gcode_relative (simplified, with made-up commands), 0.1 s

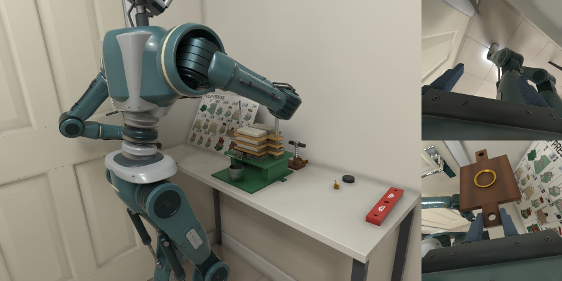R 285 112 1089, 7 73 -68, 100 -9 0, 34. L 119 270 716, -3 -11 -99, 29 -95 9, 110. Base. Camera -377 -803 1239, 59 75 -30, 77 -63 -7

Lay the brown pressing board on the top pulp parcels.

T1 G91 G1 X4.1 Y-23.2 Z3.0 A0.3 B-0.1 C0.5 S1.0
